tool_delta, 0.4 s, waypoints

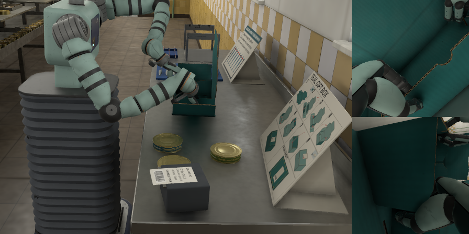R 121 583 1500, 57 82 8, -12 -1 99, 0, tips 19 34 104, 19 45 106, 4 40 104. L 18 549 1673, 7 100 1, -100 7 1, 0, tips 12 -31 104, 17 -42 105, 3 -43 105. Base. Camera 610, 1 39 92, 100 -3 0

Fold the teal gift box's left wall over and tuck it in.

R504499501501472500500t495513495i498489495m500499499 L501500500500500500500t505483494i499506498m500501499 B500500500
